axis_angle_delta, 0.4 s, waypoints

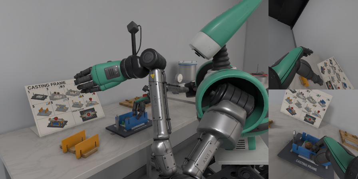R 458 -179 69, 21 25 -94, 87 -49 7, 1, tips 15 37 124, 23 53 126, 6 53 126, -10 43 56, -22 42 51. L 465 253 373, 68 -70 -23, -69 -71 14, 96, tips 15 12 123, 21 -106 124, 4 -106 125, -13 -107 122, -28 -104 102. Base. Camera 156 823 455, 29 -93 -21, -96 -29 -4

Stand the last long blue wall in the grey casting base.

right position: 0.0 -0.1 -0.5; rotation: 0.89 0.44 -0.07 0.2; gripper: 0.0; thumb: 0.0 1.4 -0.5; index: -0.1 -0.6 -0.3; middle: -0.1 -0.7 -0.4; ring: 0.0 0.0 0.0; little: 0.0 0.0 0.0
left position: 0.0 0.0 0.0
base: 0.0 0.0 0.0
